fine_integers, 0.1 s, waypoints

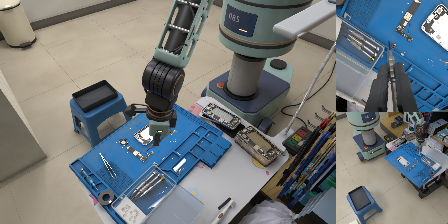R 722 182 536, 13 -4 -99, -59 -81 -5, 10. Camera 945 521 1083, -44 -55 -71, -77 63 -1
72226,18195,53632,-29753,9749,-2127,974

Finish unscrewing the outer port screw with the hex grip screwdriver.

70550,16785,53685,-28629,12131,271,0
